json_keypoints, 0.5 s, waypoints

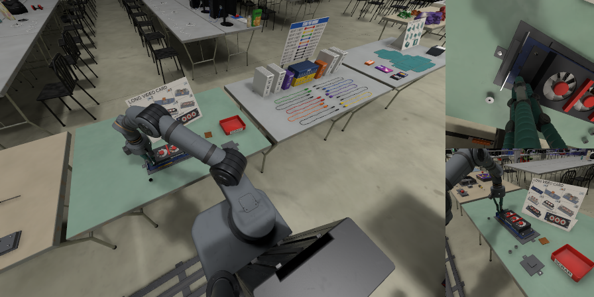R 598 291 55, 0 1 -100, 93 -36 0, 11. Base. Camera 3 134 799, 53 -27 -80, -46 -89 0
{"arm": {"points": [597.5, 290.5, 175.1, 583.3, 296.6, 55.1, 612.0, 285.7, 55.0]}, "base": [0.0, 0.0, 0.000]}

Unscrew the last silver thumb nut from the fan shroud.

{"arm": {"points": [597.6, 290.4, 175.1, 583.9, 282.5, 55.2, 610.7, 297.6, 55.0]}}
